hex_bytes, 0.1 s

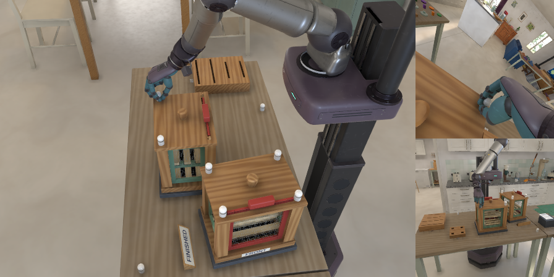R -165 832 1006, -5 100 1, -99 -4 -11, 3, tips 14 38 122, 24 48 123, 5 63 126, -10 43 56, -22 42 51. Base. Camera 1915, 0 72 70, 100 0 0

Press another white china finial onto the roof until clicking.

7FD8087D0800800800F527F27E680180182980280082B802800800800800800800800800800
